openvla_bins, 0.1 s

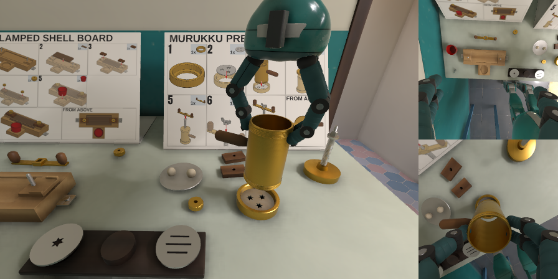R 85 -19 274, 1 88 48, 86 24 -45, 49, tips 0 -33 145, 12 33 146, -12 34 146. L -367 -272 153, 0 88 48, 100 1 -2, 126, tips 0 75 145, 12 -74 147, -12 -74 147. Base. Head 1 29. Camera 266, 0 -88 -48

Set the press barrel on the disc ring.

128 129 128 128 127 128 71 128 128 128 128 128 128 128 128 128 128 128 128 128 128 128 255 128 128 128 128 128 128 128 128 128 128 128 128 128 128
